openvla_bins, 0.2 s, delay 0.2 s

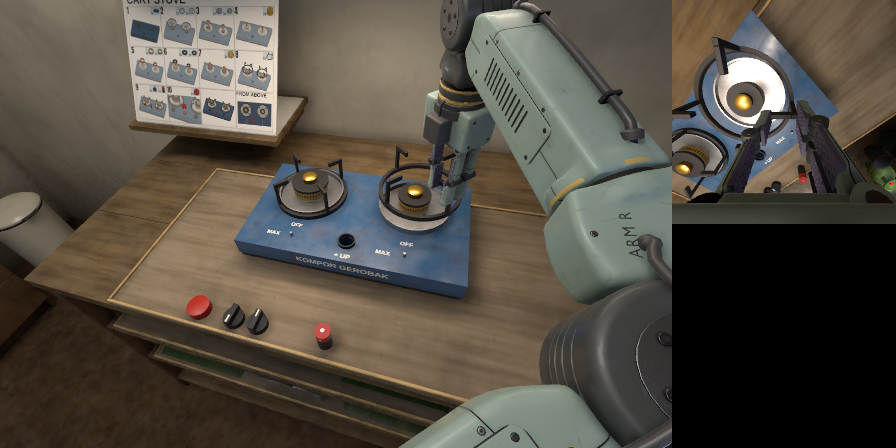R 179 -65 535, 8 67 74, 48 62 -62, 31. Base. Camera 554, -8 -67 -74

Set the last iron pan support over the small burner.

128 129 129 128 128 128 45 128 128 128
